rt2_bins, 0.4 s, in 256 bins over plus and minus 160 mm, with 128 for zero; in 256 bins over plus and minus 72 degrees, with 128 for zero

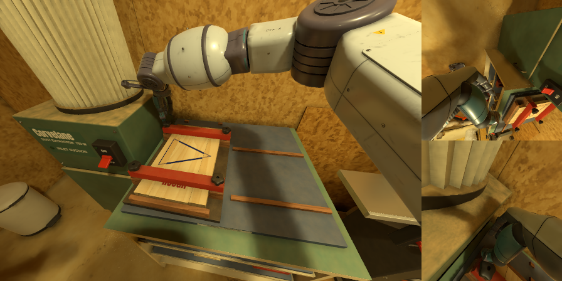R 854 214 911, 0 0 -100, 100 7 0, 41, tips 29 30 153, 30 91 155, 6 92 154. L 297 475 911, 51 -86 0, 0 0 100, 45, tips 21 -25 153, 30 -90 154, 6 -90 155. Base. Head 0 40. Camera 259 2 1254, 77 0 -64, 0 -100 0

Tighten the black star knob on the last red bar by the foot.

0 112 113 128 128 128 128 155 124 125 128 128 128 128 128 128 128 128 128 128 128 128 128 158 128 128 128 128 128 128 128 128 128 128 128 128 128 128
